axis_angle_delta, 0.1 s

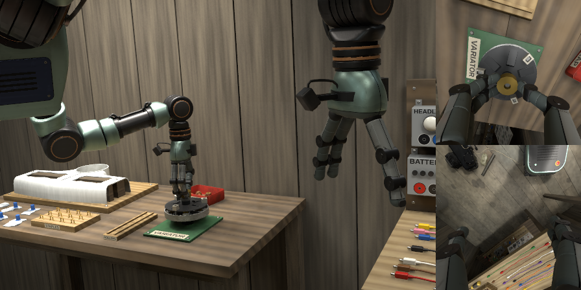R 448 -431 1121, 0 0 -100, 0 100 0, 126, tips 0 -75 146, 12 74 147, -12 74 147. L 465 363 903, 0 0 -100, 65 76 0, 24, tips 0 21 145, 12 -20 146, -12 -20 146. Base. Camera 28 -981 1323, 37 91 -21, 92 -39 -7

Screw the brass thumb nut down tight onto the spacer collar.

right position: 0.0 0.0 0.0; rotation: 0.03 -1.00 -0.03 0.1
left position: 0.0 0.0 0.0; rotation: 0.01 0.00 -1.00 26.1; gripper: 0.9; thumb: 0.0 -2.6 -1.2; index: 0.0 2.0 -0.8; middle: 0.0 2.0 -0.8
base: 0.0 0.0 0.0
